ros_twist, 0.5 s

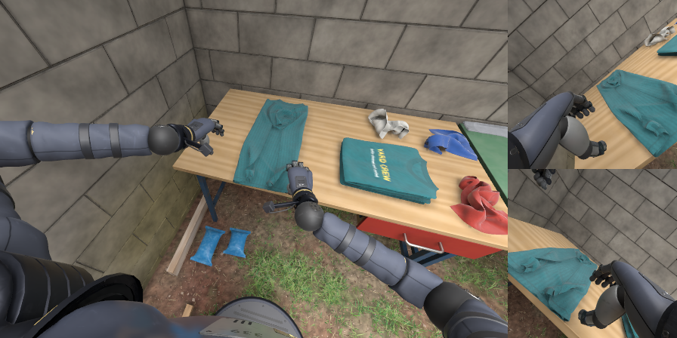R 561 4 894, 53 13 -84, 81 20 55, 59, tips 15 10 124, 21 84 126, 4 85 125, -13 85 122, -28 87 109. L 572 278 1000, 37 -7 -93, -92 14 -38, 60, tips 15 -9 124, 21 -84 126, 4 -84 125, -12 -85 121, -28 -87 109. Base. Head 15 50. Camera 124 20 1452, 62 17 -77, 26 -97 0

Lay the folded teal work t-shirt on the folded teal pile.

right_twist: {linear: {x: 0.004, y: 0.008, z: -0.051}, angular: {x: 0.01, y: -0.03, z: 0.00}}
right_gripper: {position: 0.060}
right_thumb: {thumb_x: 0.000, thumb_y: 0.000, thumb_z: 0.000}
right_index: {index_x: 0.000, index_y: 0.000, index_z: 0.000}
right_middle: {middle_x: 0.000, middle_y: 0.000, middle_z: 0.000}
right_ring: {ring_x: 0.000, ring_y: 0.000, ring_z: 0.000}
right_little: {little_x: 0.000, little_y: 0.000, little_z: 0.000}
left_twist: {linear: {x: -0.013, y: -0.065, z: -0.136}, angular: {x: -0.02, y: -0.22, z: -0.15}}
left_gripper: {position: 0.060}
left_thumb: {thumb_x: 0.000, thumb_y: 0.000, thumb_z: 0.000}
left_index: {index_x: 0.000, index_y: 0.000, index_z: 0.000}
left_middle: {middle_x: 0.000, middle_y: 0.000, middle_z: 0.000}
left_ring: {ring_x: 0.000, ring_y: 0.000, ring_z: 0.000}
left_little: {little_x: 0.000, little_y: 0.000, little_z: 0.000}
cmd_vel: {linear: {x: 0.000, y: 0.000}, angular: {z: 0.000}}
head: {pan: 0.00, tilt: 0.00}
